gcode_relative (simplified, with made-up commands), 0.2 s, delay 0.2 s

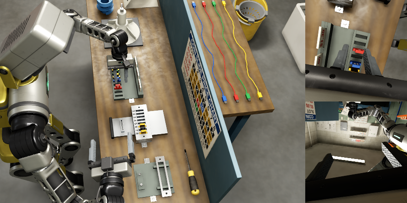R 300 -255 1195, 11 99 -7, -94 8 -33, 110. L 388 174 906, -1 -34 -94, -100 1 0, 34. Base. Camera 269 -711 2166, 16 51 -85, 98 -18 8

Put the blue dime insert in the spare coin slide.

T2 G91 G1 X-2.2 Y7.7 Z-22.6
